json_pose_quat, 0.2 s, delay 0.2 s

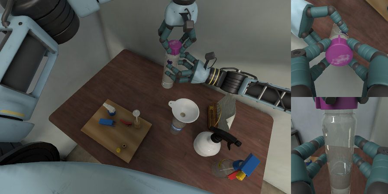R 514 13 246, 15 99 0, 99 -15 0, 41, tips 19 -29 130, 19 29 131, -19 29 131, -19 -28 131. L 513 17 330, 0 -1 -100, -29 96 -1, 23, tips 19 19 131, 19 -21 130, -19 -22 130, -19 20 131. Base. Head 14 58. Camera 122 16 625, 51 13 -85, 24 -97 0
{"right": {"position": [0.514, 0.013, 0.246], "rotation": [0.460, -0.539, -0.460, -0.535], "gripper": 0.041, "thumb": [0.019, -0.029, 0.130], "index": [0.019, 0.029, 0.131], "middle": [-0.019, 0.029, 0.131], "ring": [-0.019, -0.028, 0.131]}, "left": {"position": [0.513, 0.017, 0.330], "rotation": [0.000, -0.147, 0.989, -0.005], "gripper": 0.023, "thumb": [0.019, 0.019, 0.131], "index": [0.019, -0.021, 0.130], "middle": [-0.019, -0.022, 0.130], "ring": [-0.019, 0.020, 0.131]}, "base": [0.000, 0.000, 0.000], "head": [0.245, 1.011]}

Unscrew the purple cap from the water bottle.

{"right": {"rotation": [0.461, -0.541, -0.458, -0.534], "gripper": 0.026, "thumb": [0.019, 0.003, 0.117], "index": [0.019, -0.019, 0.103], "middle": [-0.019, -0.019, 0.103], "ring": [-0.019, 0.019, 0.103]}, "left": {"rotation": [0.001, -0.145, 0.989, -0.005], "gripper": 0.031, "thumb": [0.020, 0.023, 0.131], "index": [0.019, -0.026, 0.131], "middle": [-0.019, -0.027, 0.131], "ring": [-0.019, 0.025, 0.131]}}
